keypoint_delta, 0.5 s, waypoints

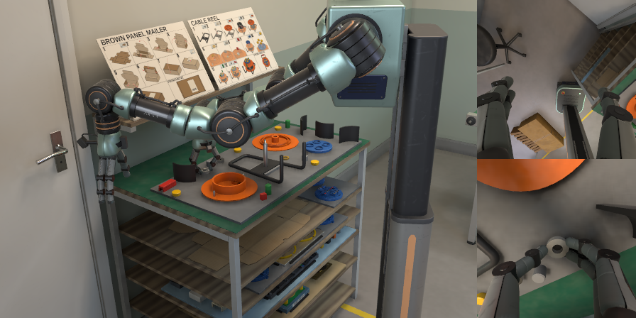R -157 825 1825, -3 100 8, -93 0 -36, 27, tips 0 -22 145, 12 22 146, -12 22 146. L -334 584 1209, 0 100 0, 15 0 99, 126, tips 0 75 145, 12 -74 147, -12 -74 147. Base. Camera 853, -1 40 92, 100 4 0

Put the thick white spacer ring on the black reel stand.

R533464502487501493515501506t500509497i500493498m500492498 L500500500 B500500500
